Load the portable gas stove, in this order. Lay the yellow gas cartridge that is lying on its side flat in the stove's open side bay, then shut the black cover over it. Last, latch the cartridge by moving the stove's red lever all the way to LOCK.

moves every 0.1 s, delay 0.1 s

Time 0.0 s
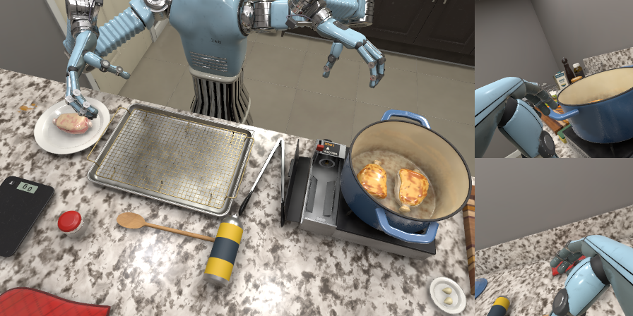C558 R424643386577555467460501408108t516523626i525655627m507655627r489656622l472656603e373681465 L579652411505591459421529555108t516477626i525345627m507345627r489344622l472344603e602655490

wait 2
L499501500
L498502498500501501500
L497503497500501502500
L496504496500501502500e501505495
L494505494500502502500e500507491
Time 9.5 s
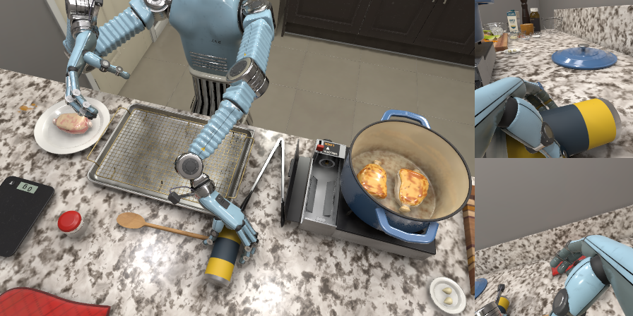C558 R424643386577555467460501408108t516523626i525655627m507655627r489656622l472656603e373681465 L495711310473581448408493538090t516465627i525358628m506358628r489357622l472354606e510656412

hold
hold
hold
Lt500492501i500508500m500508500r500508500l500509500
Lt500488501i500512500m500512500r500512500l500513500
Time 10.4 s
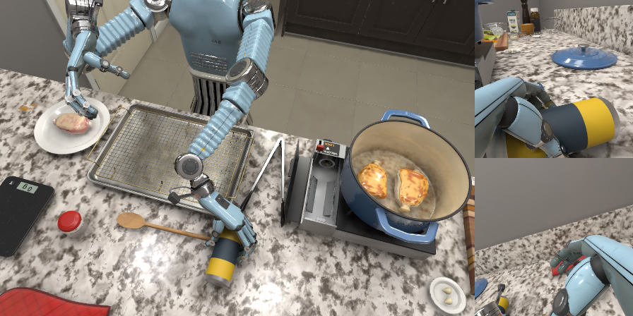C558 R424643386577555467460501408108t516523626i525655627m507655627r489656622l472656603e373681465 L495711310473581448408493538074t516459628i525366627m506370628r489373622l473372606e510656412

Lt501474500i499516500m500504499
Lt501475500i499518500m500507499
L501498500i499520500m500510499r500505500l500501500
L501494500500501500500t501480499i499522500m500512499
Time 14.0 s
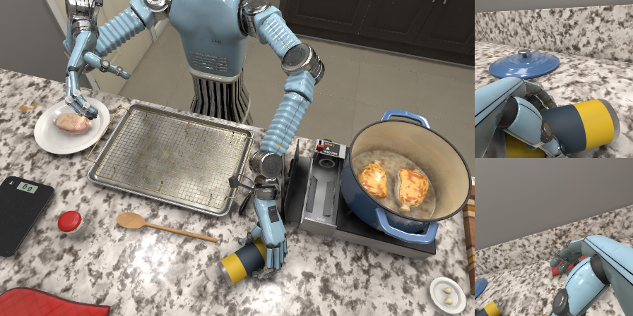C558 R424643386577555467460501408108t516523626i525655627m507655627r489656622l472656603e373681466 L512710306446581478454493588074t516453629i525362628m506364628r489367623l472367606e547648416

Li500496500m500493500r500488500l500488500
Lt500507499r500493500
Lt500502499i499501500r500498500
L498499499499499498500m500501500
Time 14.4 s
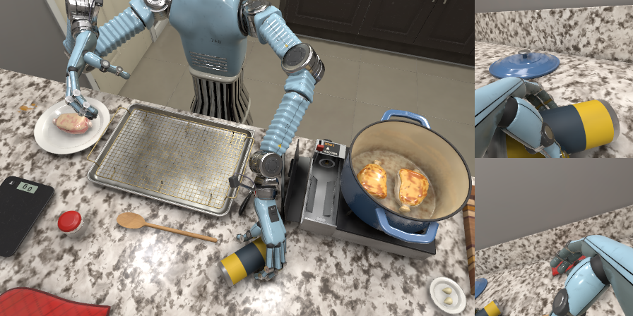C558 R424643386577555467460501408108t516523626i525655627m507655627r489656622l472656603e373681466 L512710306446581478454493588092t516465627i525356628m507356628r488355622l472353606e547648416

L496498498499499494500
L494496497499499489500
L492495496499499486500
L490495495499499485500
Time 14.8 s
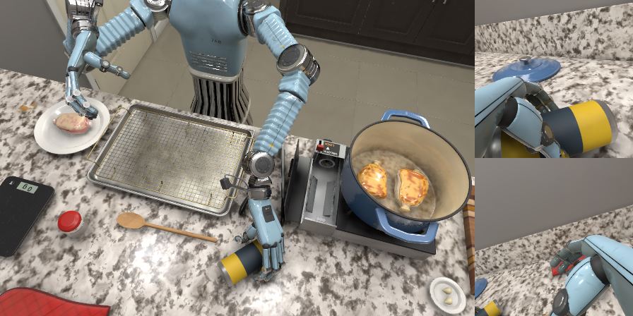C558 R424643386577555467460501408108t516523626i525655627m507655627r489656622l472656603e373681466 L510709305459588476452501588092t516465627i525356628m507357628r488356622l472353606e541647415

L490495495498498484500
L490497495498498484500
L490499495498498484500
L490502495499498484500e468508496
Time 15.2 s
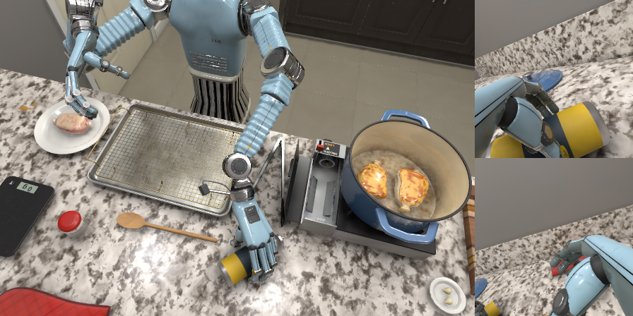C558 R424643386577555467460501408108t516523626i525655627m507655627r489656622l472656603e373681466 L507708302479594473451514586092t516465627i525356628m506357628r488356622l472353606e533648413

L490505495499499484500e468511497
L490504495498499484500
L492505496498498486500
L494503497499499490500
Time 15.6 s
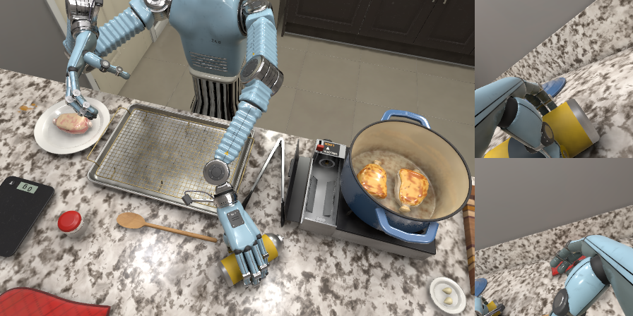C558 R424643386577555467460501408108t516523626i525655627m507655627r489656622l472656603e373681465 L504710300502596471455527585092t516465627i525356628m507357628r488356622l472353606e519653411

L496501498499499494500
hold
L500500500500500499500
hold
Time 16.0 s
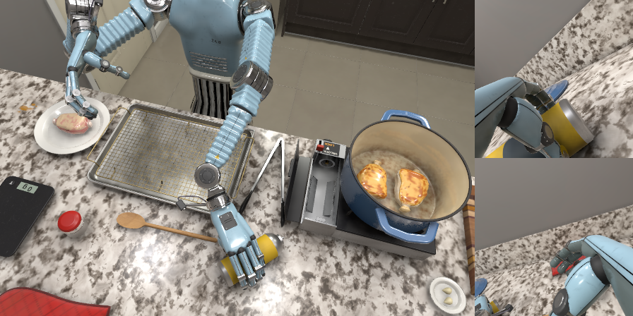C558 R424643386577555467460501408108t516523626i525655627m507655627r489656622l472656603e373681465 L503711299511595471456531584092t516465627i525356628m507357628r488356622l472353606e513658411

hold
Lt500492501i500508500m500508500r500509500l500508500
Lt500488501i500512500m500512500r500512500l500512500
Lt500488501i500512500m500512500r500512500l500511500
Lt500503500i500512500m500512500r500512500l500511499
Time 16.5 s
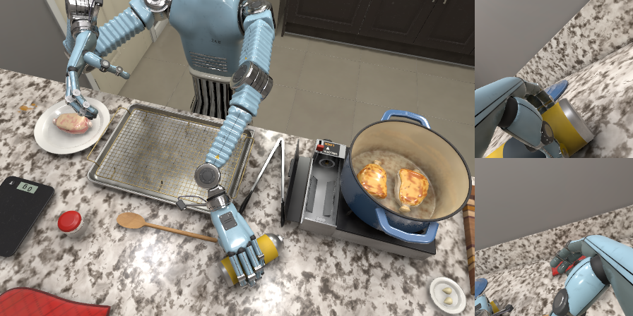C558 R424643386577555467460501408108t516523626i525655627m507655627r489656622l472656603e373681465 L503711299511595471456531584079t516459627i525363628m506363628r489364622l472361607e513658411

Lt500499500i500501500m500500499r500504500l500504500
L500500501t500489501i500506501m500502500
Lt501475501i499509501m500502500
Lt501473500i499515500m500507500r500504500
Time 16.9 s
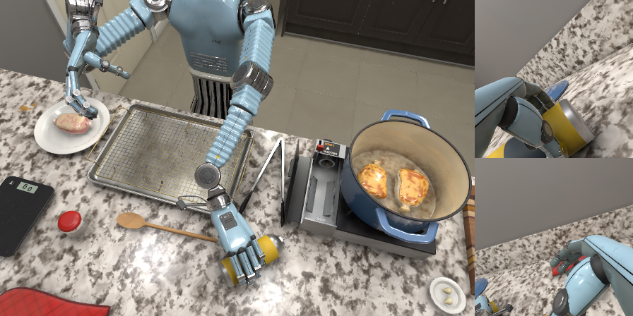C558 R424643386577555467460501408108t516523626i525655627m507655627r489656622l472656603e373681465 L503711299511595471456531584072t516457628i525368628m507368627r489370622l472369606e513658411

L500499500i499517500m500509499
L500494500i499519499m500511499l500501500
L500489500
L500482501t500480498
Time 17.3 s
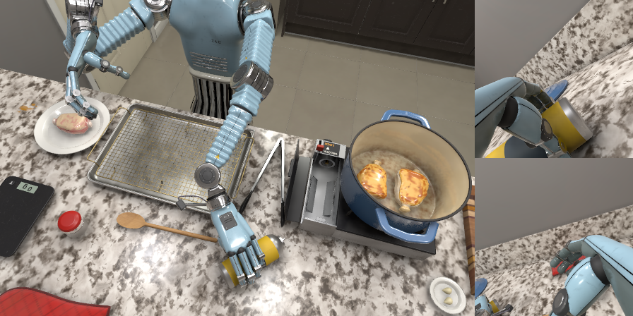C558 R424643386577555467460501408108t516523626i525655627m507655627r489656622l472656603e373681465 L503710299511595471456531584065t517449629i524367628m507368628r488369622l472369606e513657411

L500479501
L501481501
L500488501
L500494501
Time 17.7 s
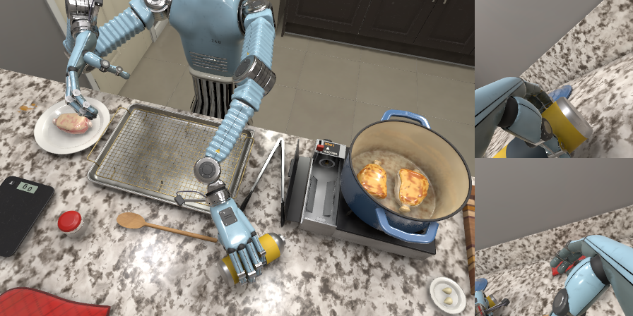C558 R424643386577555467460501408108t516523626i525655627m507655627r489656622l472656603e373681465 L503703299510595471456531584066t517450629i524367627m507368628r488369622l472369606e514653411

hold
hold
L497491501
L494482502
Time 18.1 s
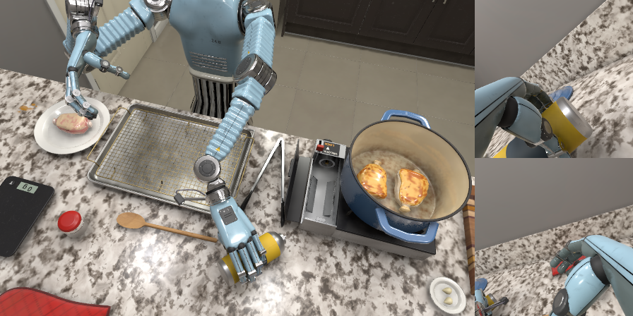C558 R424643386577555467460501408108t516523626i525655627m507655627r489656622l472656603e373681465 L503702299510595471456531584066t517450629i524367627m507368628r488369622l472369606e515652411

L489468505
L487459508500499499500e493476505
L489458514500496499500e493472507
L493464523500492498500
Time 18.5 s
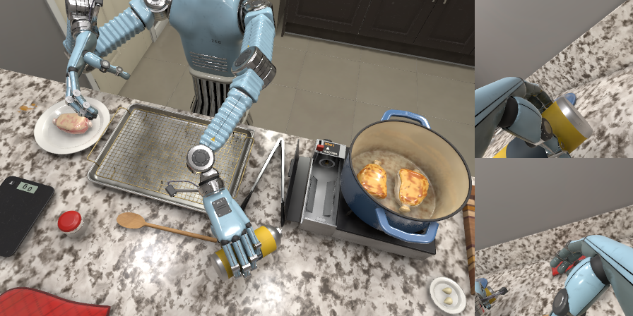C558 R424643386577555467460501408108t516523626i525655627m507655627r489656622l472656603e373681465 L499690301511595471455531584066t517450629i524367627m507368628r488369622l472369606e513645413

L500472532501488498500
L506477539501484498500
L508480543501482497500
L510482544501482497500e495479508
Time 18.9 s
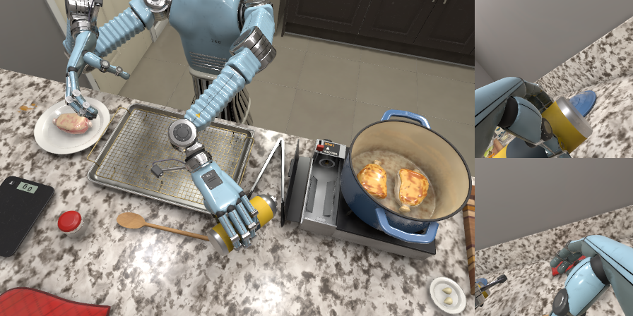C558 R424643386577555467460501408108t516523626i525655627m507655627r489656622l472656603e373681465 L499677314517595473442532575066t517450629i524367627m507368628r488369622l472369606e513633416

L515486542501482497500e497481508
L523488539502482497500e503486506
L532492536502482497500e510489504
L539496533502482497500e514490504
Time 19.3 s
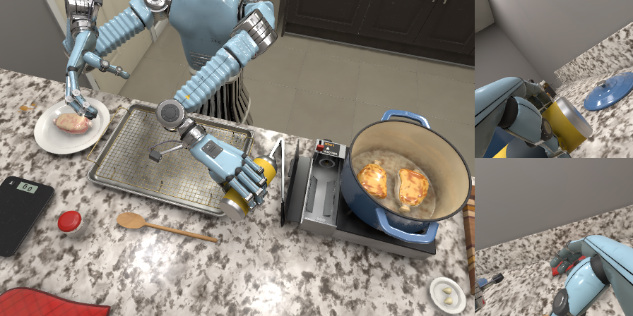C558 R424643386577555467460501408108t516523626i525655627m507655627r489656622l472656603e373681465 L505671332528594479426535557066t517450629i524367627m507368628r488369622l472369606e513625420

L541497530501483497500
L538497528501484498500
L529498521502488498500
L519499514502492498500
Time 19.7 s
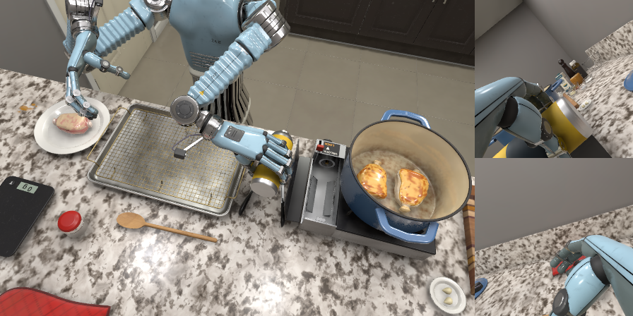C558 R424643386577555467460501408108t516523626i525655627m507655627r489656622l472656603e373681465 L524669347535593488414537535066t517450629i524367627m507368628r488369622l472369606e523621422

L509499507501495499500
Lt499480498i499520500r501505501
hold
hold
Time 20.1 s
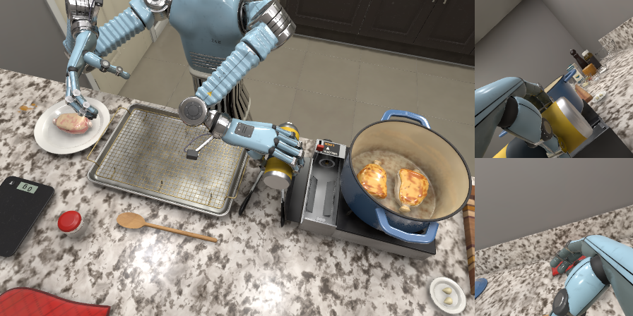C558 R424643386577555467460501408108t516523626i525655627m507655627r489656622l472656603e373681465 L528669349537593491413538531066t516450629i524367627m507368628r488369622l472369606e524621422

L507499499
L516500497
L528503494499501499500
L537505491e521500502
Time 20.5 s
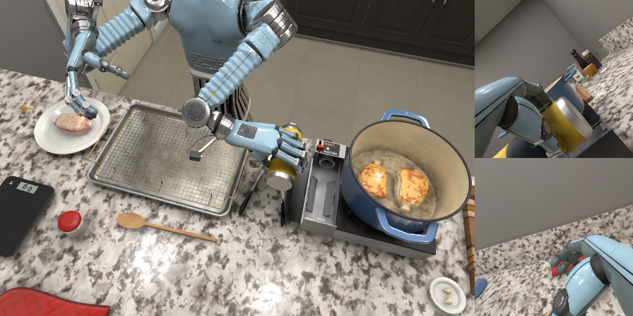C558 R423643386577555467460501408108t516523626i525655627m507655627r489656622l472656603e373681466 L531669349537593491413538531066t516450628i524367627m507368628r489369623l472369606e526621422

L540510490499501501500
L536515491499502502500
L529524494499503503500e529513500
L522529495499504504500
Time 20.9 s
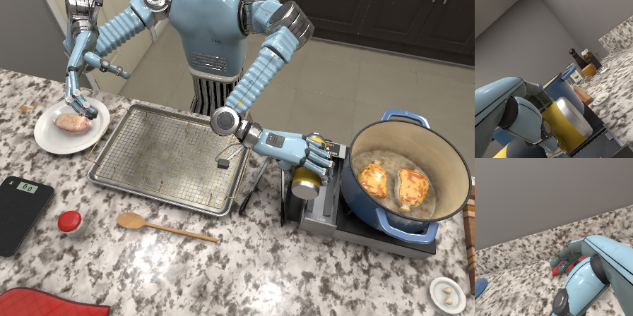C558 R424643386577555467460501408108t516523626i525655627m507655627r489656622l472656603e373681465 L547674344535593488413537532066t516450628i524367627m507368628r489369623l472369606e536623422

L515532497500503504500
L508531498500503504500e516518497
L504527498499503503500e514518497
L505523498499503503500e510513498
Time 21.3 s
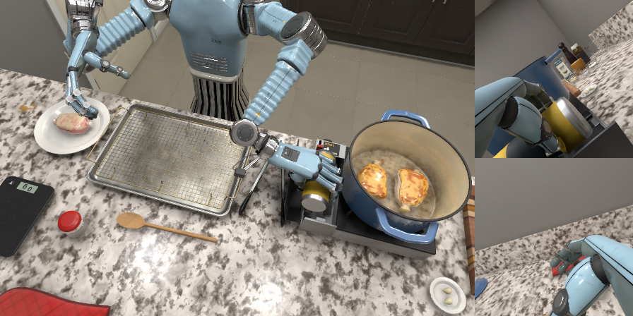C558 R424643386577555467460501408108t516523626i525655627m507655627r489656622l472656603e373681465 L554690342528595485412532537066t516450628i524367627m507368628r489369623l472369606e547632421

L503518499498504503500e509506501
L502514501497505503500e511502504
L501509501498504503500
L501505501499502502500
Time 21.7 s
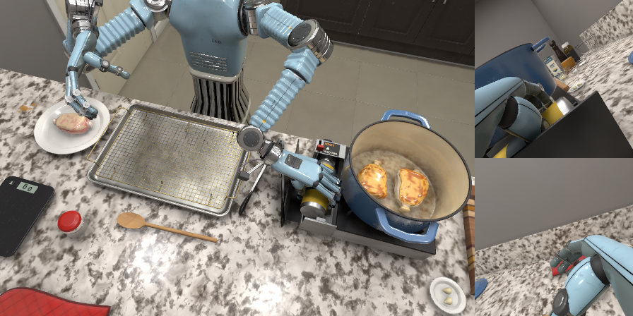C558 R424643386577555467460501408108t516523626i525655627m507655627r489656622l472656603e373681465 L555698341524595481413530540066t515450628i524367627m507367628r489368623l472369606e550634422

L500501501499501501500
hold
hold
L500499500t500490500i500510501m500505500r500502500
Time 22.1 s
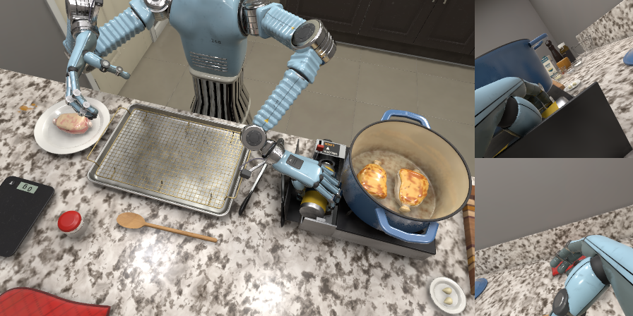C558 R424643386577555467460501408108t516523626i525655627m507655627r489656622l472656603e373681465 L555700341521595478414528542066t515450628i524367627m507367628r489369623l472369606e552634422

Lt501500500i500500501m500500501r500500501
Lt500502500i500498500m500498500r500498500l500498500
Lt500503500i500497500m500497500r500496500l500496500
Lt500502500
